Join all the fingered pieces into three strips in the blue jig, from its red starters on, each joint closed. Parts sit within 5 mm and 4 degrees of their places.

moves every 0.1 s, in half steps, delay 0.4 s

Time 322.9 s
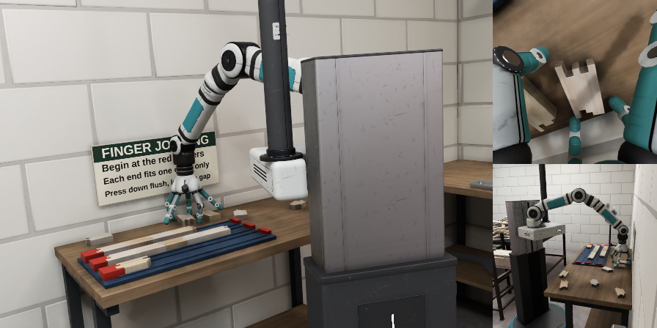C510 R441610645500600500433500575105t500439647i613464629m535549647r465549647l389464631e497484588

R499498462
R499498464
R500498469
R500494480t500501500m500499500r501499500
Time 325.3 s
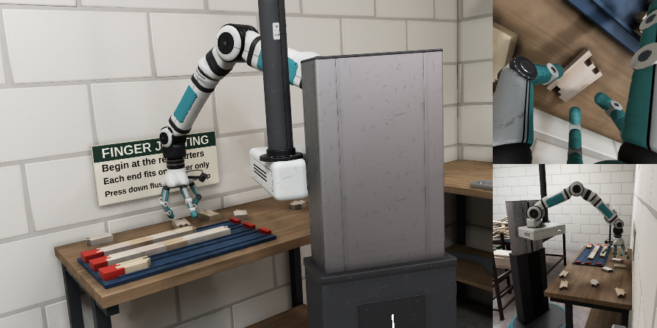C510 R436601631500600500404500473060t500463646i609464633m522531647r477531646l391464633e496474579

R502498498500500502500
hold
hold
R502510500500502500500
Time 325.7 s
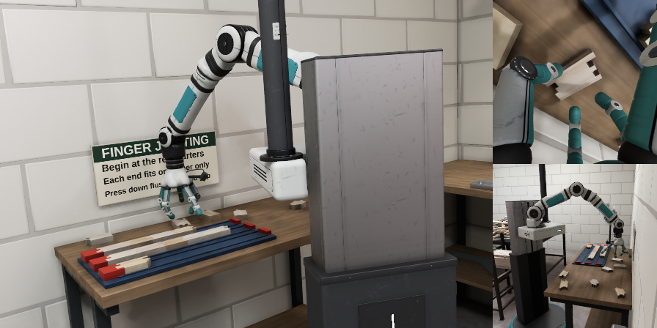C510 R436601631500600500407500462060t500462647i613463629m522531647r478531647l387463629e496474579

R500524500500504500500
R500532500500504500500
R500530500t500503500m498498500r502498500
R502522500t500506500m496495500r504495500
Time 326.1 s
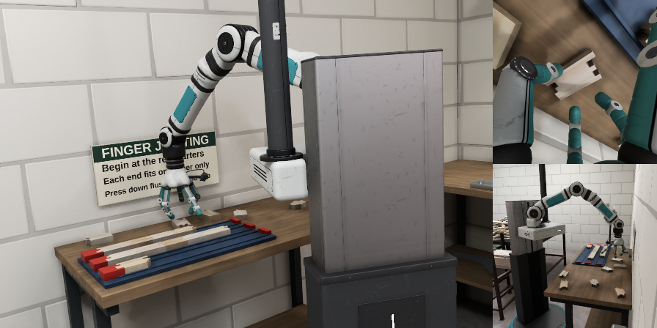C510 R435602631500600500407500462060t500462647i613463629m522531647r478530647l387463629e496474579

R502514500t500509500m495492500r505493500
Rt500506500m497495500r503495500
Rt500501500r502498500
Rt500504498i499501501m498497498r502497498l502501501
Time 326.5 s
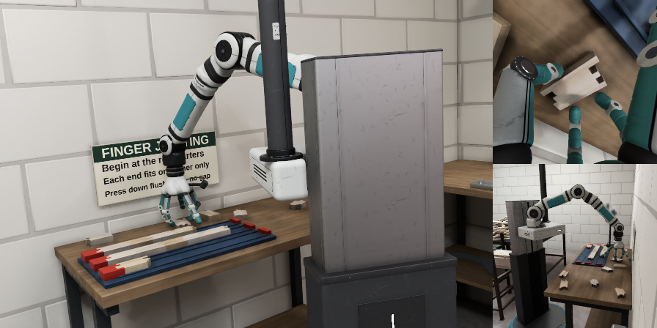C510 R435609631500600500407500464057t500464647i613463629m521530647r478530647l387463629e494478581

Rt500505498i497501503m498496498l504502504
R502496498t500507498i495502504m497495498r502496498l506502505
R502484498i495502505r502496499l506502505
R502470498i495502504l506502505
R504458497i494502504l506502505
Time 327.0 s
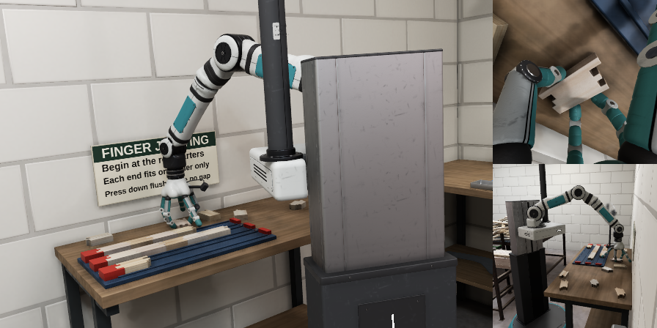C510 R435610631500600500407500464047t500468647i612464630m518526647r482526647l389464630e494480581

R504452497500504500500
R511456494500512500500i495501503l503501502
R518464486500522500500
R528480478500540500500
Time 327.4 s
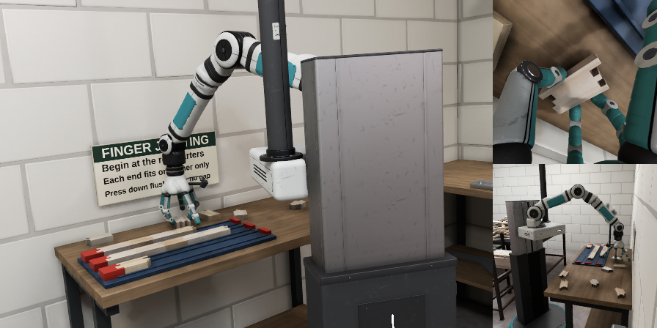C510 R435606631500600500407500464047t500469647i606466635m518526647r482526647l395466636e494478580

R539492470500554500500i498501501r501495499l501500501
R546498466500564500500
R550496464500568500500
R552498463500570500500m499495498l499500499
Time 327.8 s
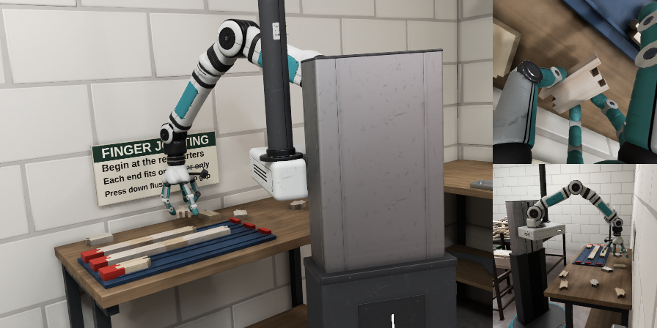C510 R437598629500600500403500477047t500469647i601467638m518526647r482526647l399467639e497471578

R550500464500570500500
R550502464498570500500
R548502464498568500500m499495499r502496498l501500500
R543504469500560500500
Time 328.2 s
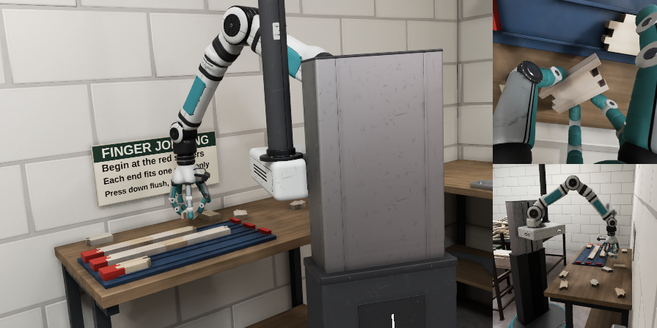C510 R447598622500600501403500525047t500468647i599468639m518526647r481525647l399467639e501463575

R534504475500548498500
R523502483500530498500
R513500491500514500500
hold
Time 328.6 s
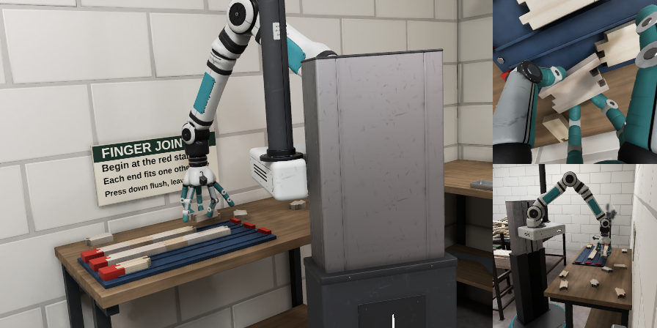C510 R457599614500600500428500569047t500468647i599468639m518526647r482525647l399467639e505457572

R504498497500502500500
hold
hold
R493500493
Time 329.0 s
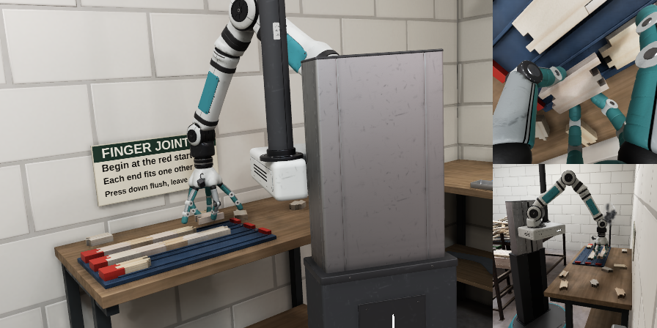C510 R461600612500600500443500582047t500468647i599468639m518525647r482525647l400467639e507455571

R484502489498500498500
R483502487r500495499l501500501
R486502491
R495506493
